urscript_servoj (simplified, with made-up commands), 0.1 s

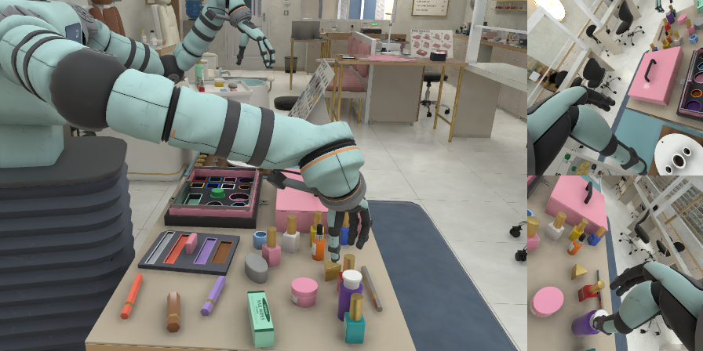R joints 51 79 -61 64 143 -59 -44, 529 -487 115, 0 1 -100, 78 63 0, 45, tips 13 10 105, 18 68 105, 3 68 105. L joints 54 37 -3 102 111 -133 44, 517 202 308, 0 0 -100, -71 70 0, 81, tips 13 10 103, 18 -89 104, 3 -90 105. Torso joints 291. Base. Camera 268 -1072 466, 20 91 -35, 98 -21 2
right: servoj([0.8977, 1.3734, -1.0570, 1.1136, 2.5026, -1.0273, -0.7666])
right: rq_move(112)
right: set_thumb([0.013, 0.010, 0.105])
right: set_index([0.018, 0.068, 0.105])
right: set_middle([0.003, 0.068, 0.105])
left: servoj([0.9496, 0.6442, -0.0500, 1.7725, 1.9383, -2.3140, 0.7647])
left: rq_move(0)
left: set_thumb([0.013, 0.010, 0.103])
left: set_index([0.018, -0.089, 0.104])
left: set_middle([0.003, -0.090, 0.105])
set_torso([0.291])
set_base([0.000, 0.000, 0.0000])

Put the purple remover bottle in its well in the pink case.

right: servoj([0.8963, 1.3173, -1.0362, 0.9906, 2.5277, -1.0886, -0.8351])
right: rq_move(113)
right: set_thumb([0.013, 0.011, 0.104])
left: servoj([0.9492, 0.6453, -0.0499, 1.7733, 1.9397, -2.3142, 0.7655])
